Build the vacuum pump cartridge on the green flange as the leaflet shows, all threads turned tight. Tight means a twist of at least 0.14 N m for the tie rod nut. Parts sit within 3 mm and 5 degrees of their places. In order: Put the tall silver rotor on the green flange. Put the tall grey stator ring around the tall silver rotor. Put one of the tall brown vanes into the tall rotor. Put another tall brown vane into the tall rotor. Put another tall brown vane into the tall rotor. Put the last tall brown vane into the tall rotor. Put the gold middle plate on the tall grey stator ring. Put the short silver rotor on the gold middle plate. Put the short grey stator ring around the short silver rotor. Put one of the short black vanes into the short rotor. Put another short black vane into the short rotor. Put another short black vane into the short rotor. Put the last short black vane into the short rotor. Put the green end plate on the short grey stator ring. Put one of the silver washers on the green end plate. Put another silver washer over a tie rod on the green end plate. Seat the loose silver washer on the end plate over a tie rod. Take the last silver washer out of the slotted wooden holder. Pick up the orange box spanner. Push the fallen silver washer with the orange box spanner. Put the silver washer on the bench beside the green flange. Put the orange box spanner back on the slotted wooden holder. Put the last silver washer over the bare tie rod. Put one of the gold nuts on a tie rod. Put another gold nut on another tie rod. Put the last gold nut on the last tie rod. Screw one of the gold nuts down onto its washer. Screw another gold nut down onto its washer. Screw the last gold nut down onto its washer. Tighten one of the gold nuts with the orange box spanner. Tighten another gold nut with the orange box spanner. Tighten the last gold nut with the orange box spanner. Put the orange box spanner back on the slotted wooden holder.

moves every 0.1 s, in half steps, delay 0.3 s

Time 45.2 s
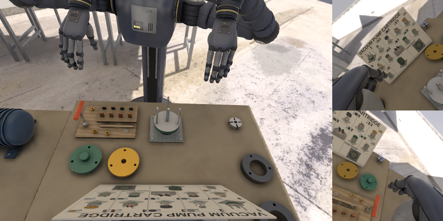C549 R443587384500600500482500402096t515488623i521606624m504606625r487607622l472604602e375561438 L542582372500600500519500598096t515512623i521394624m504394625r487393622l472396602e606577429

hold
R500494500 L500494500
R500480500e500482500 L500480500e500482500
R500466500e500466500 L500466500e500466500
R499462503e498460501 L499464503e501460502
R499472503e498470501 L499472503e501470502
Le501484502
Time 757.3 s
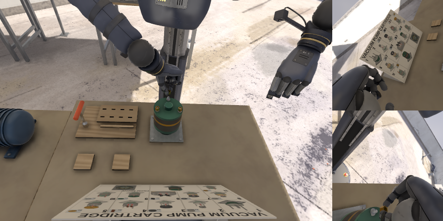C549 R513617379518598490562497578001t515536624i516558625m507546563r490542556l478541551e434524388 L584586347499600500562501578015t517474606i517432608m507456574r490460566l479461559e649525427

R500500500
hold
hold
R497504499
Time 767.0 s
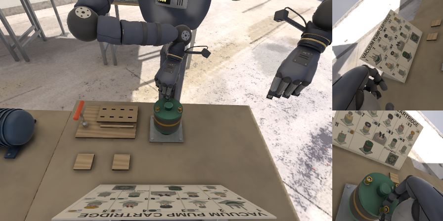C549 R513624379499600497477497403005t515532624i516560626m507545563r490541556l478542551e439558388 L584586347499600500562501578015t517474606i517432608m507456574r490460566l479461559e649526427

R498500501502394499500m500499507r500499506l501498505e442414518
R500500500502398499500m500500505l501497505
R499500498502402499500m500500503r500500503l501499505
R501498497502408499500m500500502r500500502l500500504
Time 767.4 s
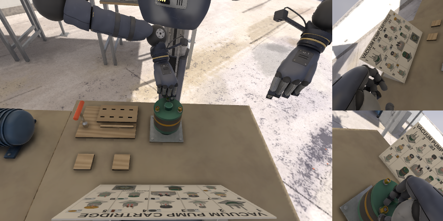C549 R513624379501600497556497417008t515530624i515564625m507543566r490540558l478541552e423542392 L583586347499600499562501578015t517474606i517432608m507456574r490460566l479461559e649526427

R502496496501414497500m500500502r500500502
R503496493501414497500m500500502r500500502l500500502e634394487
R502496496500406500500m499500502r500500502e614446490
R497500502501400502500m499500502r500500502e573496489
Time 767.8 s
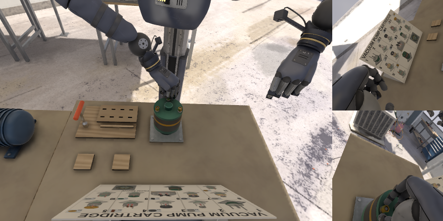C549 R513624379503600499598497483008t515530624i515564625m507543571r490540563l479540558e434518390 L583586347499600499562501578015t517474606i517432608m507456574r490460566l479461559e649526427

R495502503503396501500m500500502e540532485
R497500502503396501500m500501502e524554481
R498500501501408502500e515562483
R498502501501428502500e508558487
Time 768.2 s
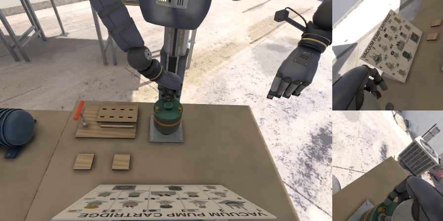C549 R513623379503600501589497546008t515530624i515564625m506543573r490540565l479539559e452514387 L584586347499600499562501578015t517474606i517432608m507456574r490460566l479461559e649526427

R500500500500460500500
R500500500500486500500
hold
hold
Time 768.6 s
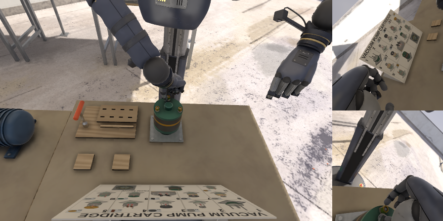C549 R513623379502600503544497590009t515530624i515564625m506544574r490540566l479539559e454525384 L584586346499600500562501578015t517474606i517432608m507456574r490460566l479461559e649526427

hold
Re493504500
R501498502500502500500t500504500i500496500
R501498502500504500500e488504501
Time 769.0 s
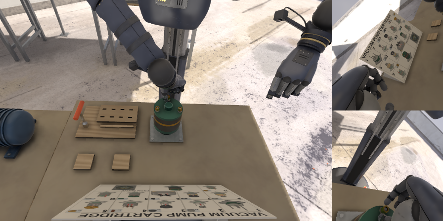C549 R512624379501600503543497590009t515530624i515564625m506544574r490540566l479539559e455525384 L584586347499600499562501578015t517474606i517432608m507456574r490460566l479461559e649526427

R500498500500506500500t500504500i500495500e486508500
R498500501500508500500t500504500i500495500e481508501
R500500500500522500500t500504500i500497500e463512503
R500500500500544500500t501505498i501494498m500500499e444512507
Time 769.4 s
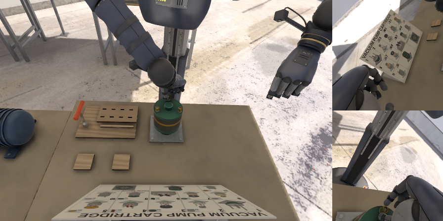C549 R513623379501600503546497589004t515533624i515560626m506544574r490540566l479539559e452526384 L584586347499600500562501578015t517474606i517432608m507456574r490460566l479461559e649526427

R497502499500572500500t502511496i502489496m500500497r500500497l500500498
R498500501500594500500t502516494i503483493l501500497
R500498500500606500500i503484494m500500497r500500497
R500500500499608498500t503516495i503483494m500500497r500500497l501501498
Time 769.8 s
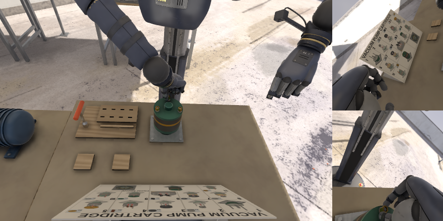C549 R513623379502600503566497575002t514534624i516558626m506544574r490540566l479539559e442527386 L584586346499600500562501578015t517474606i517432608m507456574r490460566l479461559e649526427

R500500500499608498500m500500497r500500497l500500498
R503498501500606500500i502484494m500500497r500500497l500500498
R503498498500606500500e543466500
R503500498498608501500t504518494i502485494m500500497r500501497l500501498e523508491
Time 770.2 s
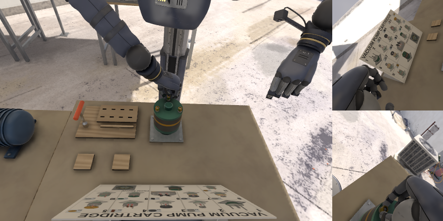C549 R513623379503600501600497506001t514535624i517557625m506544570r490540562l479540556e436517389 L584586347499600500562501578015t517474606i517432608m507456574r490460566l479461559e649526427

R502500499498606501500e490558485
R500500500498602501500i502487495m500500497l500501498e480600482
R500500500499600503500e493626483
R503500501501602502500t505519493m500501497r500501499l500501498e508652490
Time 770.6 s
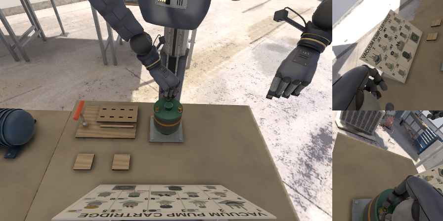C549 R513623378503600498572496431002t514533625i517556625m506544566r490540558l479540553e439519388 L584586347499600499562501578015t517474606i517432608m507456574r490460566l479461559e649526427

R503500501501604502500e529648497
R503502501498604501500
R504500499498596501500t503517494i502485494r499501499e561610512
R503500501500582500500e548604521
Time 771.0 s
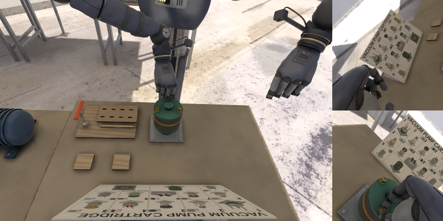C549 R513623379501600498494498400001t515535624i516557626m506545563r490541557l478542551e440548386 L584586347499600499562501578015t517474606i517432608m507456574r490460566l479461559e649526427

R503500501500552500500
R503500501
hold
R500500500500500500500
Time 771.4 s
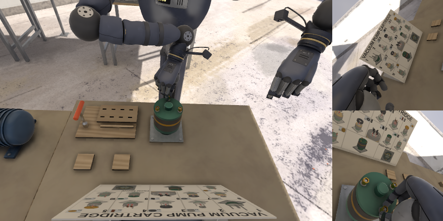C549 R513623379499600497441497419001t515535624i516558626m506545562r490542556l478542551e450567389 L584586347499600500562501578015t517474606i517432608m507456574r490460566l479461559e649526427

Rt503514495i502487495r500501500
Rt501506498i501494498
R500500500500496500500t500499500i500501500r500499500
R500500500500480500500t500498500i500502500r500499500e487496502
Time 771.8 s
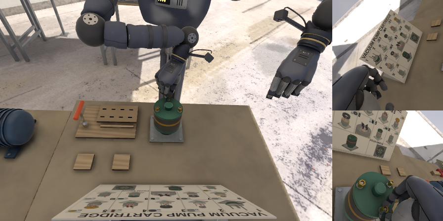C549 R513623379499600497438497421001t515535624i516558626m506545562r490542556l478542551e451567389 L584586347499600499562501578015t517474606i517432608m507456574r490460566l479461559e649526427

R500500500500462500500t500497500i500503500e473478496
R500500500500436500500t500496500i499503500
R500500500500410500500t500497500
R497500499500398500500t500499500i499502500m500500502r500499502l500499501
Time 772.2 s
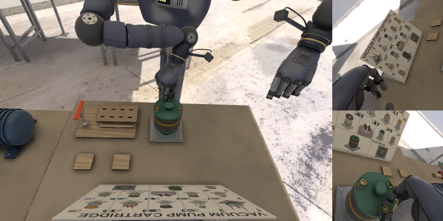C549 R513623379499600497447497415005t514533624i516560626m506545562r490542556l478542551e448565388 L584586347499600500562501578015t517474606i517432608m507456574r490460566l479461559e649526427

R497498499500396500500t501500500i500501500m500497504r500497503l501497503
R498498501502396499500m500499505r500499506l501498505e417432520
R498500501502396499500m500499508
R500498500502396499500r500500503l500500502e456416513
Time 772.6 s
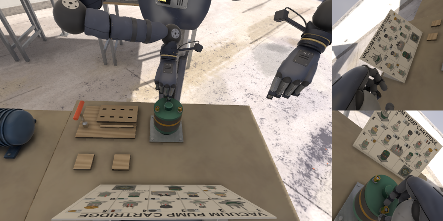C549 R513624378500600497511497401009t514530624i515563626m506545563r490541557l478541551e431553389 L584586347499600500562501578015t517474606i517432608m507456574r490460566l479461559e649526427

R500498500502398499500m500500505r500500502l500500503
R500498500501404497500r500500502
R502498499501410497500m500500502r500500502l500500503
R503496493501414497500r500500502e634376484
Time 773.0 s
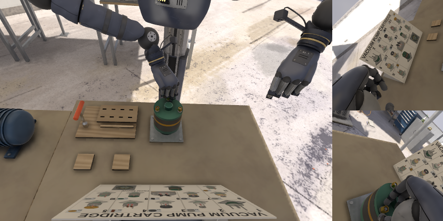C549 R513624379501600498578498438008t515530624i515563626m507543572r490540562l478539556e422534392 L584585347499600499562501578015t517474606i517432608m507456574r490460566l479461559e649525427

R502496492499414498500r500500502e624422491
R497500499501412502500l501500501e584476492
R497500502503408501500e550516488
R495500503501402502500e528542484
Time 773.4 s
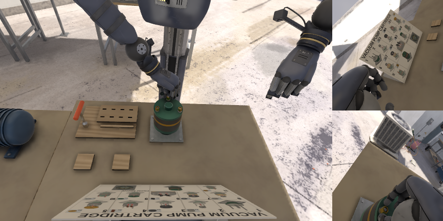C549 R513623378504600499600496502008t515530624i515563626m507543574r490540565l478539559e445511389 L584586347499600500562501578015t517474606i517432608m507456574r490460566l479461559e649526427

R496500501501408502500e518552483
R497502499501424502500e517550486
R501502502501454502500
Re503512498
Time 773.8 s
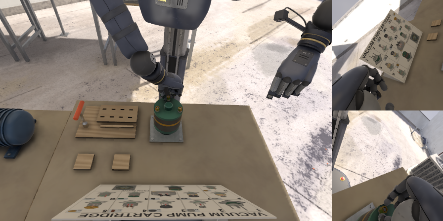C549 R513623379503600502575497567008t515530624i515563626m507543574r490540566l479539560e453518386 L584586347499600499562501578015t517474606i517432608m507456574r490460566l479461559e649525427

R501498502500498500500
hold
hold
hold
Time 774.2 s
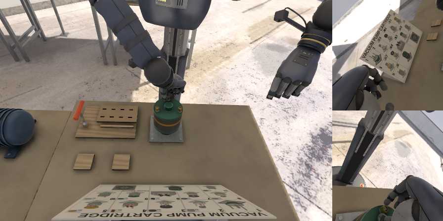C549 R513624379501600503553497585008t515530624i515563626m507543574r490540566l479539560e454523385 L584586346499600499562501578015t517474606i517432608m507456574r490460566l479461559e649526427

R500500500500502500500t500505500i501493500
R500500500500504500500e490506500
R498500501500504500500i501493499e483510500
R498500501500508500500i500498499e478510500
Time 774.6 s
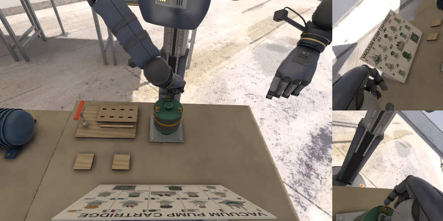C549 R513623379501600503553497585008t515530624i515563626m507543574r490540566l479539560e454523385 L584586346499600499562501578015t517474606i517432608m507456574r490460566l479461559e649526427

R498500501500524500500t501506498i501491497m500500499r500500499l500500499e465510502
R499500498500542500500t501512496i502485495m500500497r500500497l500500497e447506507
R499500498499568498500t502517494i503481493
R500500500499592498500m500500497r500500497l501500497
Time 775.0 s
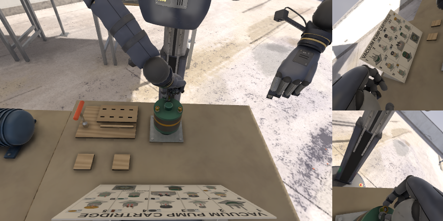C549 R513624379501600503561497579002t515534624i516559626m507543574r490540566l479539560e449525385 L584586347499600499562501578015t517474606i517432608m507456574r490460566l479461559e649526427

R500498500500602500500m500500497r500500497l501501497
R499498498500604500500m500500497r500500497
R502500499500604500500m500500497r500500497l500500498
R502500499497604499500m500500497r500501497l500500498
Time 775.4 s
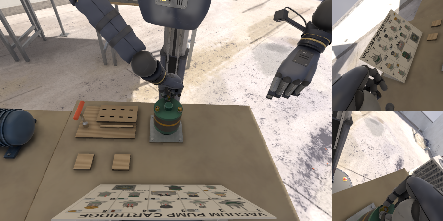C549 R513624379503600502593497537000t515535624i516557626m507543571r490540563l479539556e438520388 L584586347499600499562501578015t517474606i517432608m507456574r490460566l479461559e649526427

R502498499497604499500e511500498
R501498497497602499500t503517494m500500497r500501498l500501498e487546492
R499500498498600501500e472590487
R500500500501598502500e481614486
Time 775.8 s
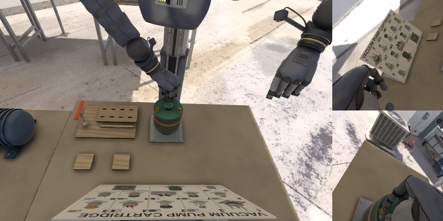C549 R513624379504600499591496460001t514534624i516556625m507544567r490540559l479540553e438515389 L584586347499600500562501578015t517474606i517432608m507456574r490460566l479461559e649526427

R500500500501598502500t504518494i503484494m500501498r500501499l500501499e505630489
R501500502498600501500e523642494
R501500502498600501500
R503500501500602500500t503517494r499501499
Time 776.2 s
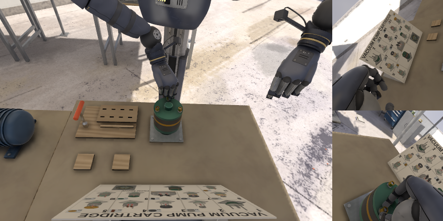C549 R513624378502600498538497408001t514534624i516556626m507544565r490541557l479541552e435538387 L584586346499600499562501578015t517474606i517432608m507456574r490460566l479461559e649525427

R503500501498594501500
R503500501499578503500e553580515
R503500501501548502500
R501500502500520500500
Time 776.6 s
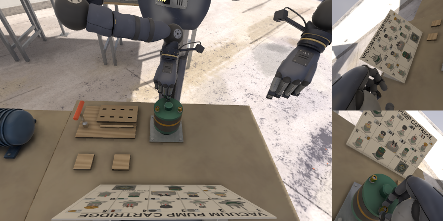C549 R513624379500600497464497407001t515535624i517557626m507545563r490542556l478542551e447560387 L584586346499600499562501578015t517474606i517432608m507456574r490460566l479461559e649526427

hold
hold
R503500501500496500500t503514495i502485494
R503500501500492500500t501506498i501494498e494506502
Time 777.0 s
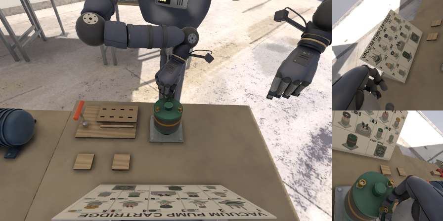C549 R513624379498600498438497422001t515535624i517557626m507545563r490542556l478542551e451567389 L584586346499600500562501578015t517474606i517432608m507456574r490460566l479461559e649526427

R501500502500478500500t500499500i500501500
R500500500500458500500t500498500i500501500e469472494
R500500500500430500500t500496500i500502499
R499500498502408499500t500496500i500503499
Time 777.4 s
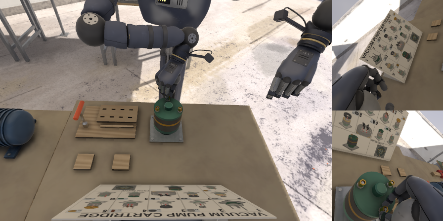C549 R513624379498600497445497417002t515535624i517559626m507545563r490542556l478542551e449567389 L584586347499600500562501578015t517474606i517432608m507456574r490460566l479461559e649526427

R497500499502398499500
R497498499499396498500t500499500i499504500m500500502r500499502l500499501
R497498499499396498500i499502500m500499506r500499504l501498503e420432521
R498500501502396499500m500498507l501498505
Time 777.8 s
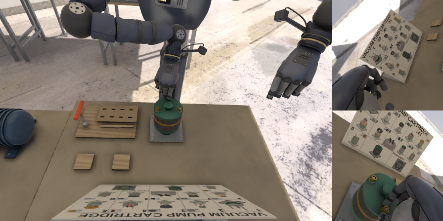C549 R513624379499600497495497400007t515531624i517562625m507545563r490542556l478542551e435556389 L584586347499600500562501578015t517474606i517432608m507456574r490460566l479461559e649526427

R500498500502398499500i499499500m500500505r500499506l500500504e463410513
R499498498502400499500m499501504l500500502
R501498497502404499500m499501503r500499505l500500502
R502498496501412497500r500500502
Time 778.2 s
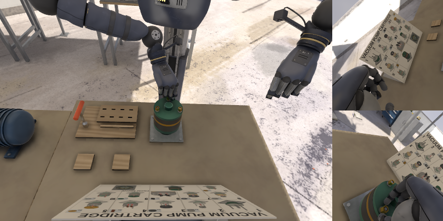C549 R513624379501600498568498426008t515530624i516564626m507543569r490541560l479540555e422539392 L584586347499600499562501578015t517474606i517432608m507456574r490460566l479461559e649526427

R503496493501416497500m500500502r500500502l500500502e626390487
R501496494499416498500
R498498501501416502500e576482492
R499500503503408501500m500500501l501500501e541524486
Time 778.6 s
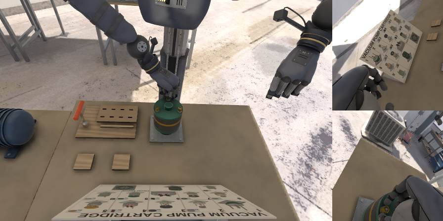C549 R513624379504600499600496496009t515530624i515564626m506544573r490540565l478540558e440514389 L584586347499600499562501578015t517474606i517432608m507456574r490460566l479461559e649526427

R495502503503402501500e525546483
R496502501501410502500e518554483
R499500498501426502500l500499501e515548487
R500500500500458500500
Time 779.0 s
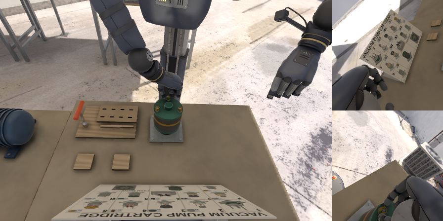C549 R513624379503600502584497554009t515530624i515564626m506544574r490540566l478540559e452516387 L584586347499600499562501578015t517474606i517432608m507456574r490460566l479461559e649526427

hold
R499498503500498500500
hold
R500500500
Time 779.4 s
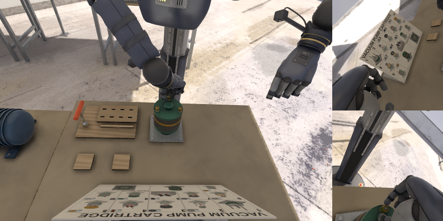C549 R513624379502600503553497585009t515530624i515564626m506544574r490540566l478539560e454522385 L584586346499600500562501578015t517474606i517432608m507456574r490460566l479461559e649526427

hold
hold
R500500500500502500500t500504501i501494500e490506500
R498500501500504500500e486508500
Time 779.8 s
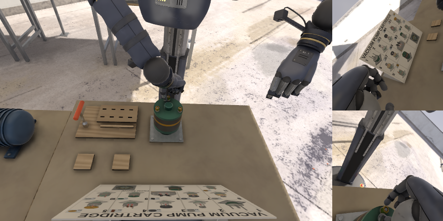C549 R512624379502600503553497585009t515530624i515564626m506544574r490540566l478539560e454522385 L584586347499600499562501578015t517474606i517432608m507456574r490460566l479461559e649526427

R498500501500506500500t500504500i501494500e486508500
R500500500500508500500t500506500i500497500e481508501
R500500500500522500500t500504499i500496499e465510502
R500500500500542500500t501510497i502489496m500500498r500500498l501501498e448508506
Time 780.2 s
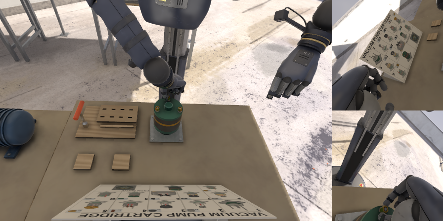C549 R513624379501600503555497583003t515533625i516559626m506544574r490540566l478539560e452524385 L584586347499600499562501578015t517474606i517432608m507456574r490460566l479461559e649526427

R500500500500570500500t502516494i503483493m500500497r500500497
R498500501500592500500t502518493i503482493m500500497r500500497l501500497
R498498501499600498500m500500497r500500497l501500497
R500498500499602498500m500500497r500500497
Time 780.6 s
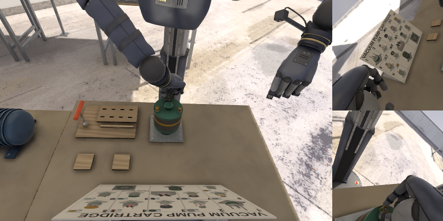C549 R513624379502600503573497568001t515534625i516558626m506544573r490540565l479539559e443524386 L584586347499600500562501578015t517474606i517432608m507456574r490460566l479461559e649526427

R502498499500604500500m500500497r500500497l500500498
R502498499500604500500m500500497r500500497l500500498
R503498498497604499500e508500497
R503498498497604499500t503518494m500500497r500501497l500501498e486546490
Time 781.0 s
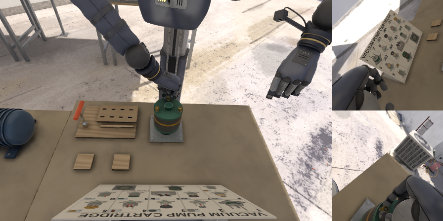C549 R513624379503600501600497498001t514535624i516557626m506544569r490540562l479540555e437516389 L584586347499600500562501578015t517474606i517432608m507456574r490460566l479461559e649526427

R500498500498600501500e472590487
R500500500499598503500i503486494m500500497l500501498e481616486
R500500500501598502500e503632491
R502500499498598501500t504518494i502484494m500501498r500501499l500501499e524640496
